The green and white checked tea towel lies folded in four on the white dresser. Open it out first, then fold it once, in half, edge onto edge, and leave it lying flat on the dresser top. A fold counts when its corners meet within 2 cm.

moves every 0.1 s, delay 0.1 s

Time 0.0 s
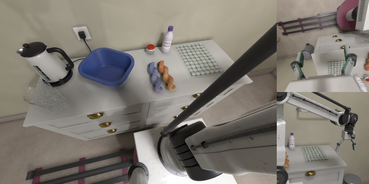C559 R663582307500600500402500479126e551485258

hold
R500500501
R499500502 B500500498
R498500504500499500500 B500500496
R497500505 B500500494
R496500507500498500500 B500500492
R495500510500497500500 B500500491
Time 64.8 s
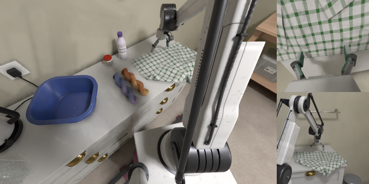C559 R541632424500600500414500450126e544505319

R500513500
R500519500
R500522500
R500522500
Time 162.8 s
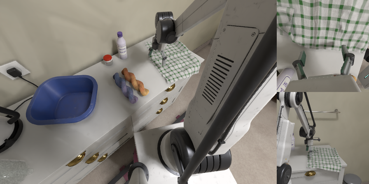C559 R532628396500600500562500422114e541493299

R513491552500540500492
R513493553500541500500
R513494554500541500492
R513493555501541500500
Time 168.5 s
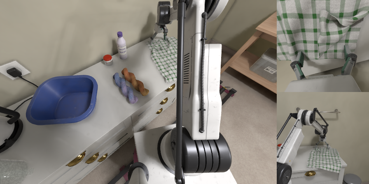C559 R542641461501600500410501456126e544530345

R512501508
R518502512
R521501513
R519502512
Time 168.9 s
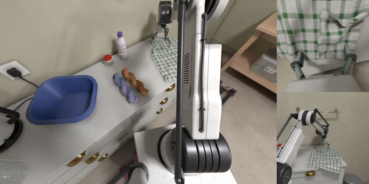C559 R545641463501600500410501456126e545531346

R516501510500500499500
R510499507501500497500
R504497504502500495490
R498495500503500494490
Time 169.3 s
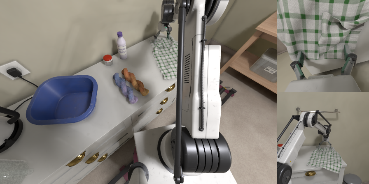C559 R550641466501600500410501456126e547534348

R492494496503500494490
R489495495503500495470
R488496494501500498500
R491500496499500502500
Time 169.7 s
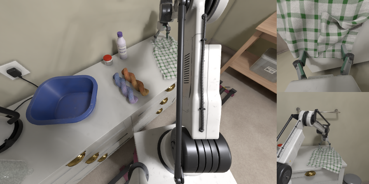C559 R549639466507600503410507457110e545531346

R496504498497500506500
R500505500497500506508
R503505501498500504515
R504504502
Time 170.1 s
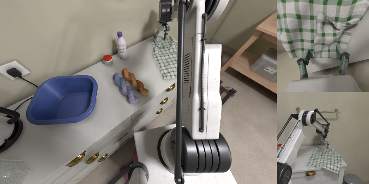C559 R547639465503600501410503456092e545532346

R505503503500500500508
R505503503
R505503503500500500508
R505503502
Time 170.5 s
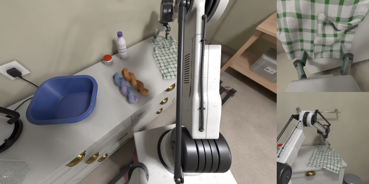C559 R548640466501600500410501456111e546533347

R505503502500500500508
R505503502
R505503503
R504502502
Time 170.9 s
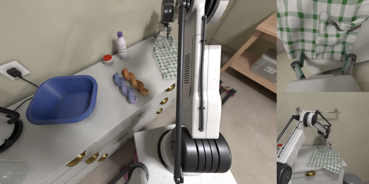C559 R550641466501600500410501457125e547534348

hold
hold
hold
R490502498500497500500
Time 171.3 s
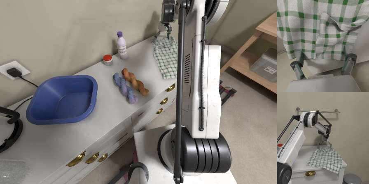C559 R550641467501600500410501456125e547534348

R480502496500495500500
R469502493500493500500
R463502491500492500500
R461502489500491500500
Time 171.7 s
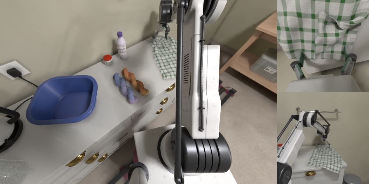C559 R545641465501600500412501452125e545534348

R461502487500490500500
R461502485500490500500
R462502483500490500500
R462502481500490500500
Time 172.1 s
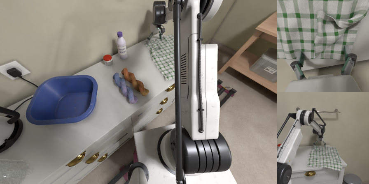C559 R534641462501600501417501444125e540531346

R463502480500490500500
R463502479500490500500
R464502479500490500500
R466502480500490499500
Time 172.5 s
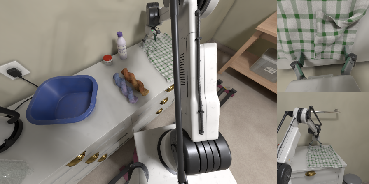C559 R522641455500600501424501435125e536527342

R471502483500491499500
R480502488
R488502493500497500500
hold
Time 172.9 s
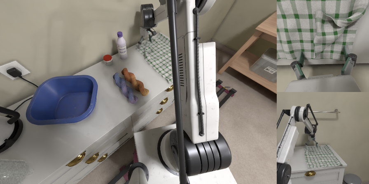C559 R514641451501600501430501429125e532524340

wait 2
R499502500
R499500500
R500491500
R501479498501500500490
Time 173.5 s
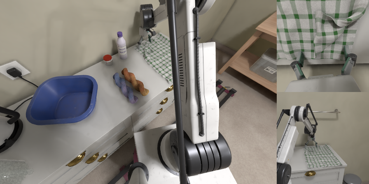C559 R513641450501600501430501428125e531524339

R506467492503497504490
R514461485506494508461
R524468476510490515500
R532477468514486520460
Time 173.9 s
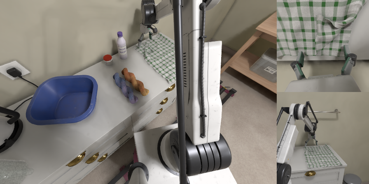C559 R514633448498600503432501426125e533518334

R536486462516483524460
R537489460517483526460
R533491464515485523460
R527493471513488519468
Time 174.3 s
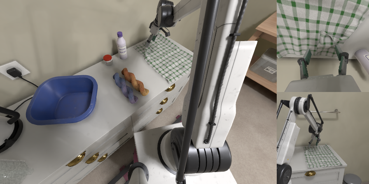C559 R524627438473595516445499416078e544506321

R517495482508492512500
hold
hold
hold
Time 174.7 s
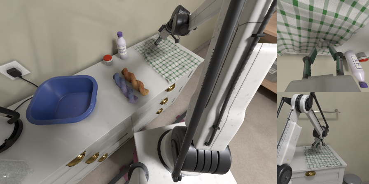C559 R531625430456587523455500411046e550502315

hold
hold
R499509500500498500500
R499518501500495500500
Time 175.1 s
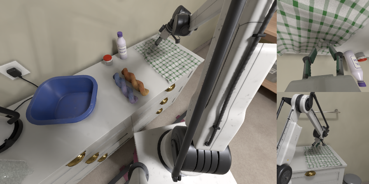C559 R531625430455587522455500411046e551502315

R498525502500493500500
R497527503500493500500
R494523503500494500500
R491518504
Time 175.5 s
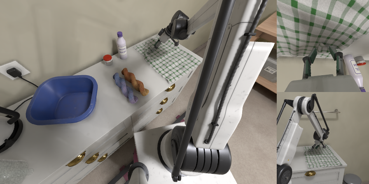C559 R531632430454587519461500408046e551505320

R488512504
R488509504
R491506503
R495503502
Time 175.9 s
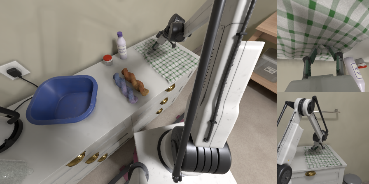C559 R527637432453587518464500407046e550508324

hold
R500500501500500500491
hold
R500500500
